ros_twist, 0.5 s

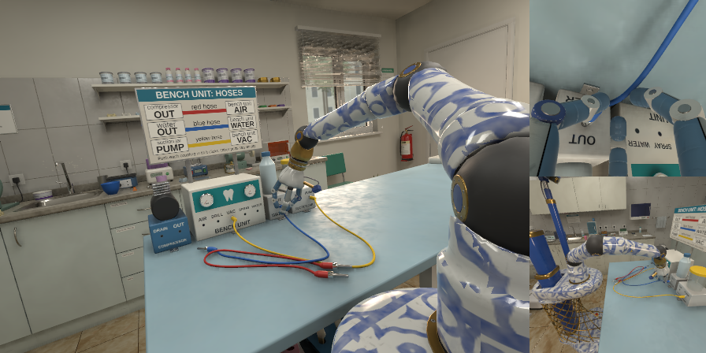R 679 -90 60, 34 26 -90, -1 96 27, 24, tips 0 -18 146, 21 10 148, -16 10 147. Base. Camera -28 306 299, 89 -43 -16, -45 -88 -12

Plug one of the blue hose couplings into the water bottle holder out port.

twist: {linear: {x: 0.032, y: 0.000, z: 0.001}, angular: {x: 0.00, y: 0.00, z: 0.00}}
gripper: {position: 0.027}
thumb: {thumb_x: 0.000, thumb_y: -0.005, thumb_z: 0.002}
index: {index_x: -0.006, index_y: -0.001, index_z: -0.001}
middle: {middle_x: 0.000, middle_y: 0.000, middle_z: 0.000}
cmd_vel: {linear: {x: -0.001, y: 0.000}, angular: {z: -0.001}}
